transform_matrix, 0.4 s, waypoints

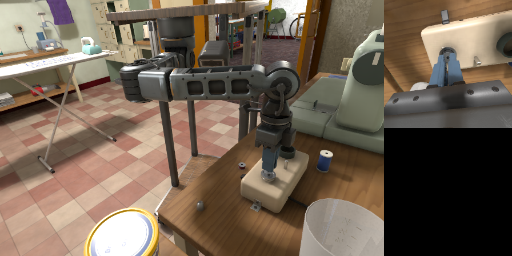R 706 434 995, 0 0 -100, -95 30 0, 9. Camera 1191 446 1370, -79 -37 -49, -38 92 -7
matrix: -0.304 -0.953 -0.002 0.706 -0.953 0.304 -0.001 0.434 0.001 0.002 -1.000 0.995; gripper: 0.009

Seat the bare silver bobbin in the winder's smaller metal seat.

matrix: -0.303 -0.953 -0.003 0.706 -0.953 0.303 0.000 0.434 0.001 0.003 -1.000 0.994; gripper: 0.000
